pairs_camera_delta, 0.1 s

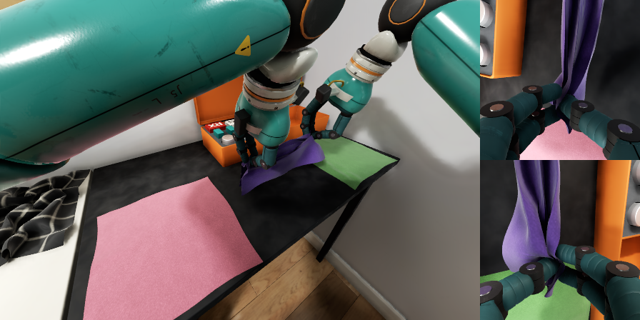R 179 -69 399, -22 56 80, -50 -77 40, 0, tips 0 -10 143, 12 3 145, -12 4 145. L 24 -6 317, -6 49 87, 55 74 -38, 0, tips 0 7 146, 12 -6 148, -12 -4 147. Base. Head -15 35. Camera 295, 0 -82 -57

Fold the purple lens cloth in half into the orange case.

R: position x=+0 y=+0 z=+0 thumb thumb_x=+0 thumb_y=+9 thumb_z=-4 index index_x=+0 index_y=-8 index_z=-4 middle middle_x=+0 middle_y=-8 middle_z=-3 | L: position x=+0 y=+0 z=+0 rotation rx=+0.0 ry=+0.0 rz=+0.0 thumb thumb_x=+0 thumb_y=-19 thumb_z=-10 index index_x=+0 index_y=+14 index_z=-7 middle middle_x=+0 middle_y=+14 middle_z=-7 | base forward=+2 left=-3 turn_left=-0.1
